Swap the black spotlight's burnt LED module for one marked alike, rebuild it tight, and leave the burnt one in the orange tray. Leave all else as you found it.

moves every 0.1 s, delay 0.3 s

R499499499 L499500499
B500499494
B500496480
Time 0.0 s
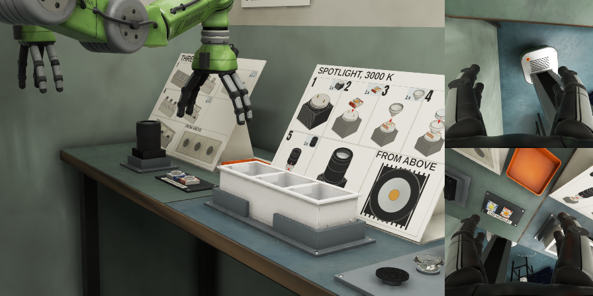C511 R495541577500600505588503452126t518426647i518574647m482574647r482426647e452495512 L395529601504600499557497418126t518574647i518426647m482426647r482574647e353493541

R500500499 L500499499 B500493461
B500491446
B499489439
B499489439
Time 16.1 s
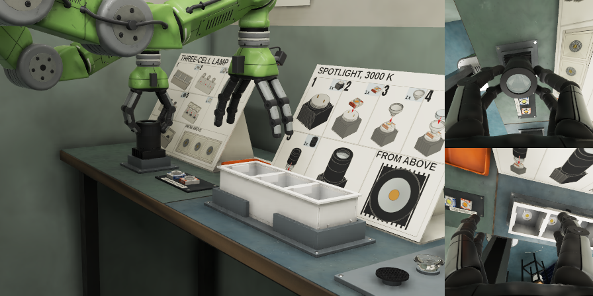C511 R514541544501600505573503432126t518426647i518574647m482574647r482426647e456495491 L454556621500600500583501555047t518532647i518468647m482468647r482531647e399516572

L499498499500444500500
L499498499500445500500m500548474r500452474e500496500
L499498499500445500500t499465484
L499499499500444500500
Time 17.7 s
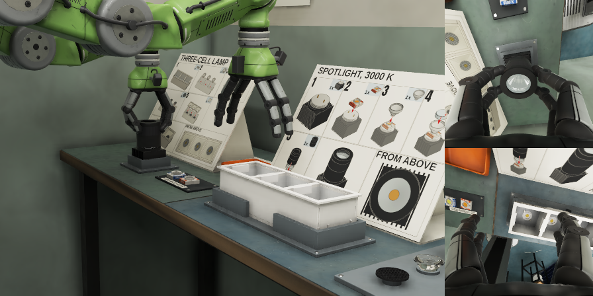C511 R514541544501600505573503432126t518426647i518574647m482574647r482426647e456495491 L454556622500600500416501445041t520528646i518471646m482471646r482528646e397505570

L499498499500445500500t498466484i501549474m501548474r501452474
L499499499500444500500
L500499499500445499500e501494501
L499499499500445500500i501549473m501548473r501453474
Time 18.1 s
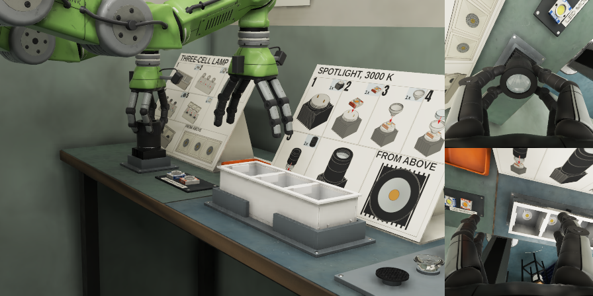C511 R514541544501600505573503432126t518426647i518574647m482574647r482426647e456495491 L454556622500600501480500402041t520528646i518471646m482471646r482528646e397502570

L499498499500446500500i501549473m501548473r501453474
L499498499500455500500i501549473m501548473r501453474
L499499499500467500500i501549473m501548473r501453474
L499499499500482500500i501549473m501548473r501453474
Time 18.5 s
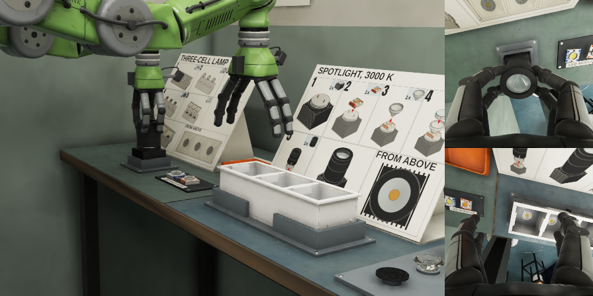C511 R514541544501600505573503432126t518426647i518574647m482574647r482426647e456495491 L454556621500600500555501416041t520528646i518471646m482471646r482528646e397499570

L499499499500493500500i501549473m501548473r501453474
Li502549473m502548473r502453474
Li502549473m502548473r502453474
Li502549473m502548473r502453474
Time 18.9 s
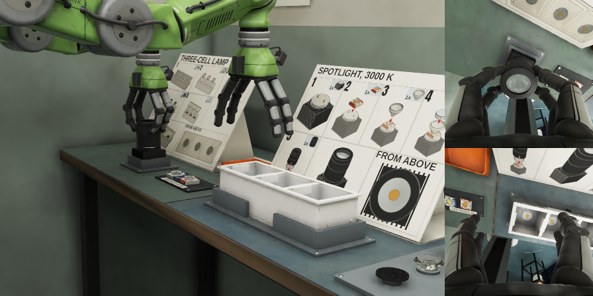C511 R514541544501600505573503432126t518426647i518574647m482574647r482426647e456495491 L454556621499600500583501445041t520528646i518471646m482471646r482528646e397497570

Li502549473m502548473r502453474
L499498500i502549473m502548473r502453474
Li502549473m502548473r502453474
Li502549473m502548473r502453474
L499498499i502549473m502548473r502453474
Li502549473m502548473r502453474
Li502549473m502548473r502453474
Lt499481494i501528491m501527491r501473491
L499498499500501500500t500501500i500501500m500501500r500499500
L499498499500504500500i500499500m500499500r500501500
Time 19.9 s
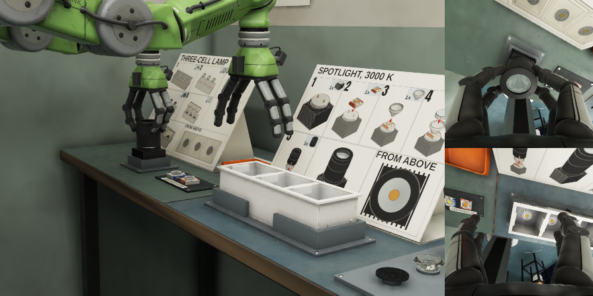C511 R514541544501600505573503432126t518426647i518574647m482574647r482426647e456495491 L454556621499600500583501445041t520528646i518471646m482471646r482528646e397497570

L499498499500507499500t500501500i500499500m500499500r500501500
L500499500500515499500t500501500i500499500m500499500r500501500
L499499500500525500500t500502500i500498500m500498500r500501500
L499499499500536500500t499507500i500493500m500493500r500507500
L499499499500546500500t499507500m500492500r500508500
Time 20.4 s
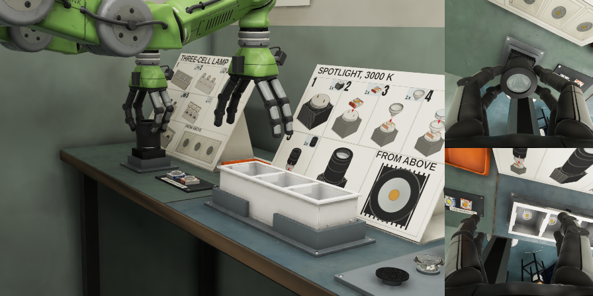C511 R514541544501600505573503432126t518426647i518574647m482574647r482426647e456495491 L454556621500600500579500439047t520531646i518468646m482468646r482531646e397497570

L499500499500552500500i500495500m500495500
L499500499500555500500r500503500
L499499499500554500500
L500499500500555500500r500499500
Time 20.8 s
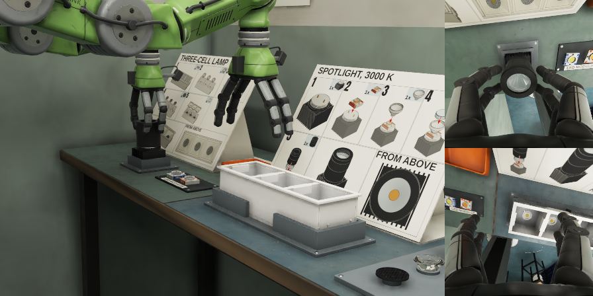C511 R514541544501600505573503432126t518426647i518574647m482574647r482426647e456495491 L454556621500600500526500403060t519538646i518462646m482462646r482538646e397499570

L499500500500554500500
L499500499500555500500
L499499499500555499500
L500499499500555500500
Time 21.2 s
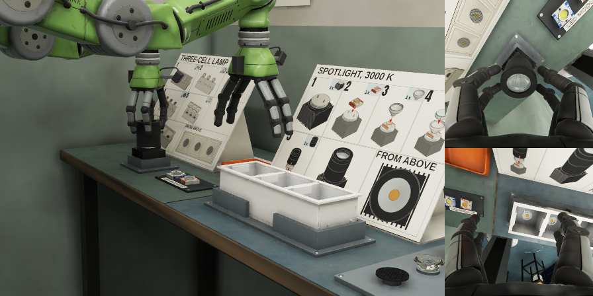C511 R514541544501600505573503432126t518426647i518574647m482574647r482426647e456495491 L454556621500600500452500413061t519539646i518462646m482462646r482539646e397502570

L499499500500554500500
L500499499500554500500
L499499500500554500500
L499500499500554500500
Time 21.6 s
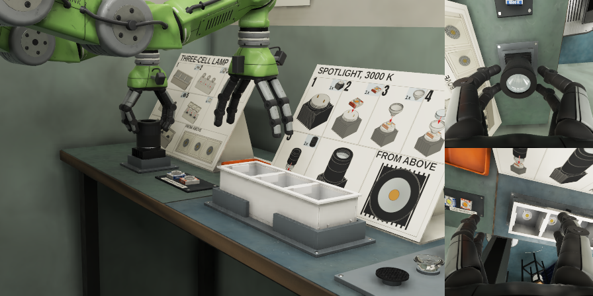C511 R514541544501600505573503432126t518426647i518574647m482574647r482426647e456495491 L454556621500600500404500472061t519539646i518462646m482462646r482539646e397505570

L499500499500554500500
L500499499500554500500
L500499499500555500500
L499499499500555500500
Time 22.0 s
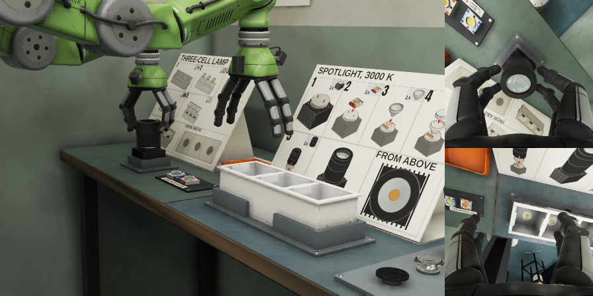C511 R514541544501600505573503432126t518426647i518574647m482574647r482426647e456495491 L454556621500600500411500546061t519539646i518462646m482462646r482539646e397507571

L499499500500554500500
L499499500500554500500
L499499500500554500500
L500500499500554500500
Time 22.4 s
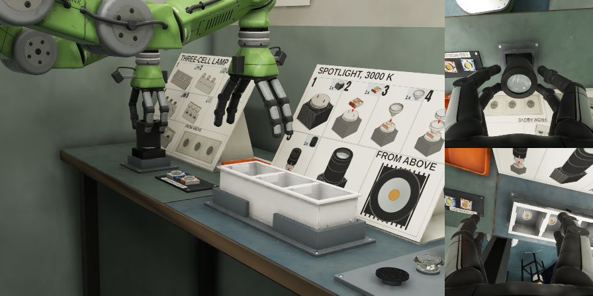C511 R514541544501600505573503432126t518426647i518574647m482574647r482426647e456495491 L454556621500600499469501595061t519539646i518462646m482462646r482539646e398509571

L500500499500554500500
L499499499500554499500
L499499499500555499500
L499499499501554500500
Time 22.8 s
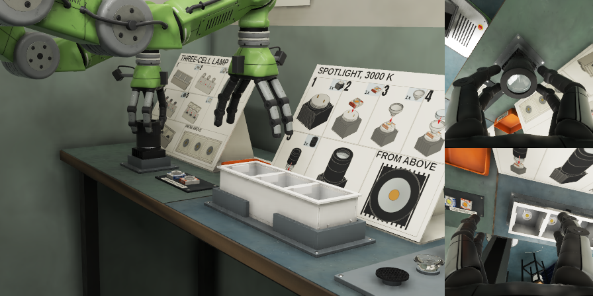C511 R514541544501600505573503432126t518426647i518574647m482574647r482426647e456495491 L454556622499600499544501590061t519539646i518462646m482462646r482539646e399512572

L499499499501549500500
L499499499500539500500
L499499500500526500500
hold
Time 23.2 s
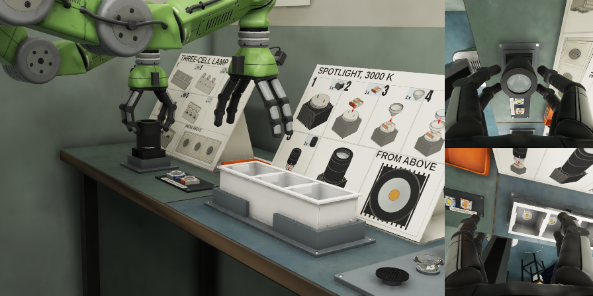C511 R514541544501600505573503432126t518426647i518574647m482574647r482426647e456495491 L454556621500600500593500536061t519539646i518462646m482462646r482539646e399514572

L500500499500503500500
L500499499
hold
L499499499500499500500t500495500i500505500m500505500r500495500
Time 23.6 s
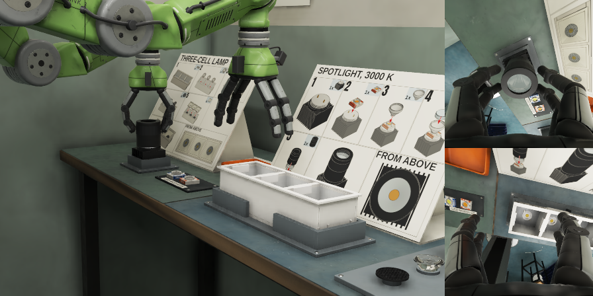C511 R514541544501600505573503432126t518426647i518574647m482574647r482426647e456495491 L454556622499600500599501514061t519539646i518462646m482462646r482539646e399515572

L499499499500498500500
L499499499500496500500m500505500r500495500
L500500499500493500500t500496500i500505500m500505500r500495500
L499500499500485500500t500496500i500505500m500505500r500495500
L499499499500475500500t500496500m500505500r500495500
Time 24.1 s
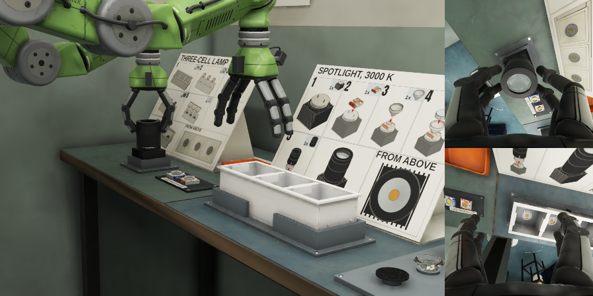C511 R514541544501600505573503432126t518426647i518574647m482574647r482426647e456495491 L454556621499600500599501515055t519535646i518464646m482464646r482536646e399514572

L499499499500464500500t500501500i500499500m500500501r500495500
L499499500500453500500t500487497i500519495m500519495r500481495
L499499499500447500500t500473491i500538485m500538485r500463485
L499499499500445500500t500463484i500551473m500551472r500451473
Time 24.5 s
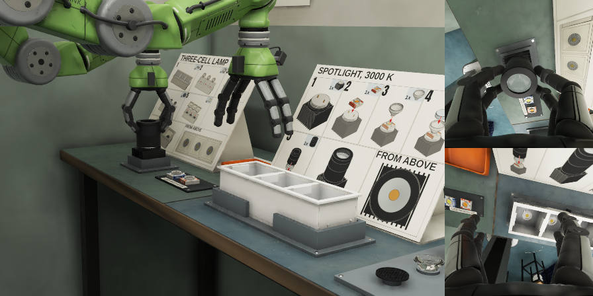C511 R514541544501600505573503432126t518426647i518574647m482574647r482426647e456495491 L454556621499600500591501540047t519532646i518468647m482469647r482531647e399513572

L499499499501445500500t499464484r500451473
L499498500500444500500i500548474m500547474
L499498499500444500500
L499499500500444500500e500495500
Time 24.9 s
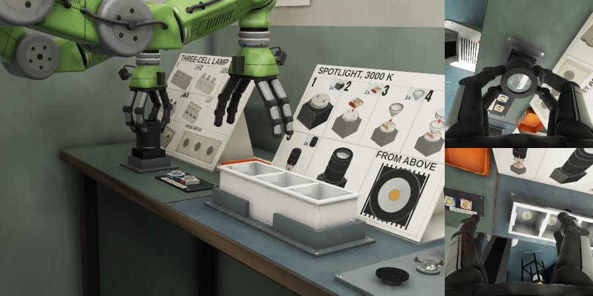C511 R514541544501600505573503432126t518426647i518574647m482574647r482426647e456495491 L454556621500600499540501591042t520529646i518471646m482472646r482529646e398510571

L499499499500445500500
L499499499500445500500
L499498499500444500500
L499498499500445500500
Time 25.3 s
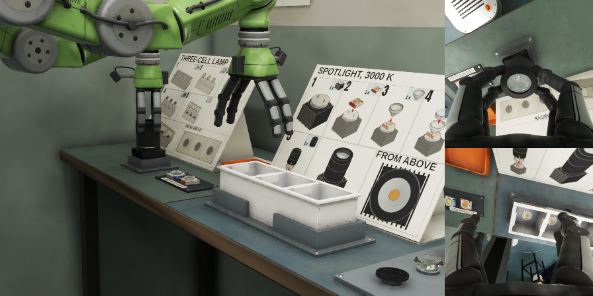C511 R514541544501600505573503432126t518426647i518574647m482574647r482426647e456495491 L454556621500600500464500593041t520529645i518471646m482472646r482529646e398508571

L499499499500445500500
L499499499500445500500
L499499499500444500500e501494500
L499499499500444500500
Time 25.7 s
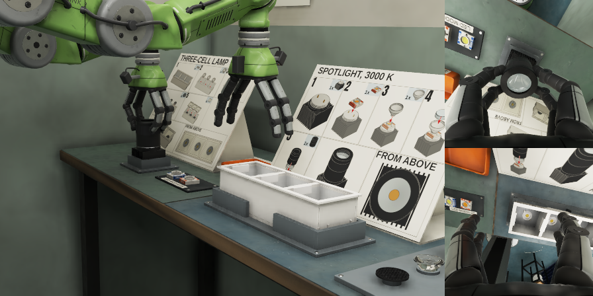C511 R514541544501600505573503432126t518426647i518574647m482574647r482426647e456495491 L454556622500600500408500540041t520529646i518471646m482472646r482529646e397504570

L499499499500445500500
L499498498500445500500
L499498498500445500500
L500499499500444500500
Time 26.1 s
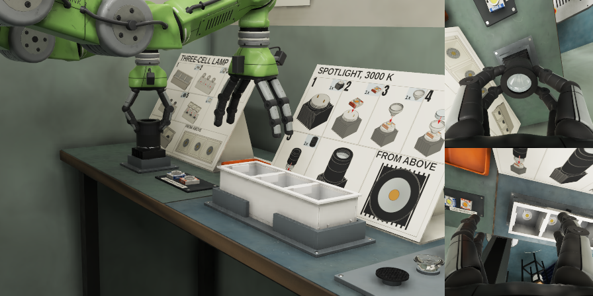C511 R514541544501600505573503432126t518426647i518574647m482574647r482426647e456495491 L454556622500600500407500463041t520529645i518471646m482472646r482529646e397501570

L500499499500444500500e501494501
L499498499500444500500
L499498499500445500500
L500499499500445500500
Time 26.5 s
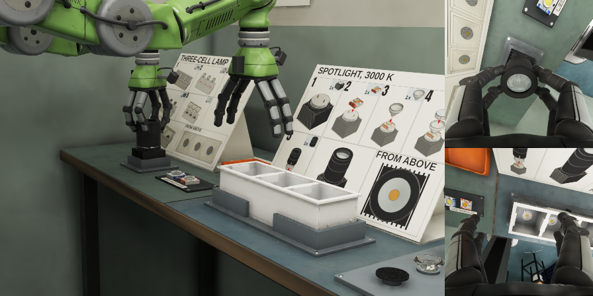C511 R514541544501600505573503432126t518426647i518574647m482574647r482426647e456495491 L454556622500600500451500413041t520529645i518471646m482472646r482529646e396498570

L500499499500445500500
L500499499500444500500
L499499499500450500500
L499499499500461500500e500496501
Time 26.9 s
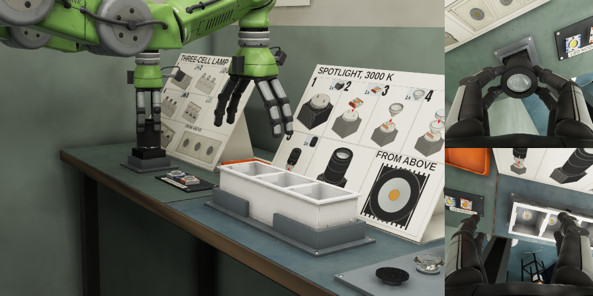C511 R514541544501600505573503432126t518426647i518574647m482574647r482426647e456495491 L454556621500600500536501407041t520529645i518471646m482472646r482529646e397494570

L500498499500474500500
hold
hold
L499499499500500499500
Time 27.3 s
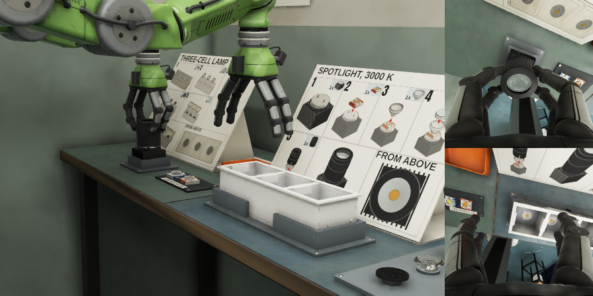C511 R514541544501600505573503432126t518426647i518574647m482574647r482426647e456495491 L454555621499600500585501447041t520529645i518471646m482472646r482529646e397492570

hold
hold
L500499500500501500500t499469487i501544478m501544478r501455478
L500499499500503500500t499485496i501522493m501522493r501478493
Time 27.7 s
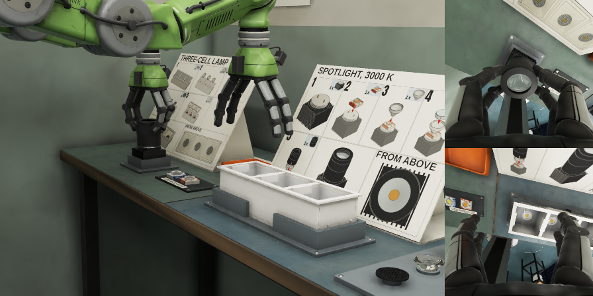C511 R514541544501600505573503432126t518426647i518574647m482574647r482426647e456495491 L454555621500600500588501452041t520529645i518471646m482472646r482529646e397492570

L499499499500506500500t500501500i500500501m500500501r500500501
L499499499500510500500i500499500m500499500r500501500
L499499499500519500500t500501500i500499500m500499500r500501500
L499499499500530500500t500501500i500499500m500499500r500501500
